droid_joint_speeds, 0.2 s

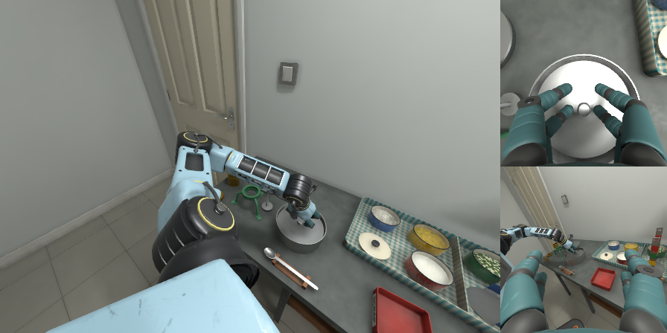R joints -22 51 42 136 130 -64 60, 360 -198 1148, 34 93 -15, 89 -37 -26, 112, tips 19 -66 131, 19 66 131, -19 66 131, -19 -66 131. L joints 49 89 -68 130 -128 66 -19, 427 360 881, 41 14 -90, 34 -94 1, 30, tips 19 23 131, 19 -24 131, -19 -23 131, -19 23 131. Torso joints 684. Base. Head 66 36. Camera 87 80 1399, 32 74 -59, 92 -40 0

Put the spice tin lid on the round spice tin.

[0.00, 0.01, -0.01, 0.00, 0.00, 0.00, 0.00, 0.00, 0.000, 0.000, 0.000, 0.000, 0.000, 0.000, 0.000, 0.000, 0.000, 0.000, 0.000, 0.000, 0.13, 0.08, 0.16, -0.27, 0.41, 0.15, -0.16, 0.63, 0.000, 0.029, 0.000, 0.000, -0.029, 0.000, 0.000, -0.033, 0.000, 0.000, 0.033, 0.000, 0.000, 0.000, 0.000, 0.00, 0.00, 0.00]
